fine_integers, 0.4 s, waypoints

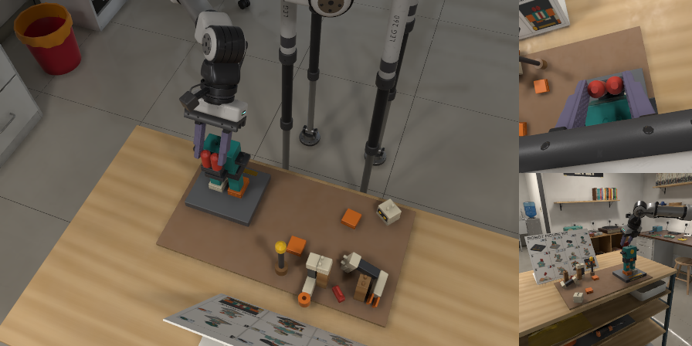R 758 -78 208, 51 0 -86, 1 -100 0, 41. Base. Camera 1264 283 1025, -51 -26 -82, -39 92 -5
75791,-7819,20793,30296,124,8268,4134,0,0,0

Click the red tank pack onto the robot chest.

75227,-7625,20415,30413,56,8461,3137,4,-8,0
